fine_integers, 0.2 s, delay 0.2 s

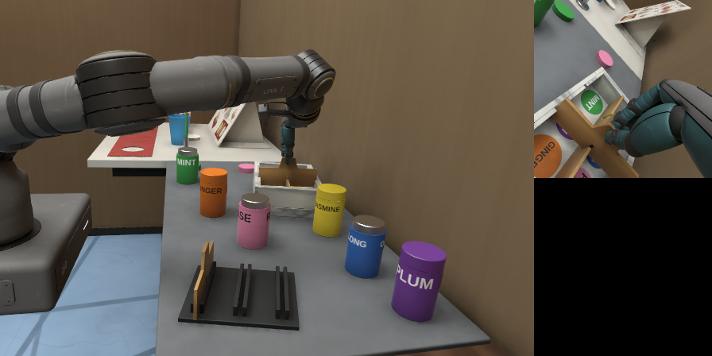R 571 142 104, 7 11 -99, 13 98 12, 0, tips 15 34 104, 18 44 105, 6 44 105. Base. Camera 333 -606 293, 24 93 -29, 97 -23 7
57108,14174,10406,2060,30667,1773,0,1461,3381,10396,1845,4428,10539,583,4388,10466,0,0,0

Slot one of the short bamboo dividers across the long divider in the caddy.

57165,14191,7773,2058,30678,1761,0,1744,6006,8983,1595,2572,9559,412,3303,9816,-4,-20,-1
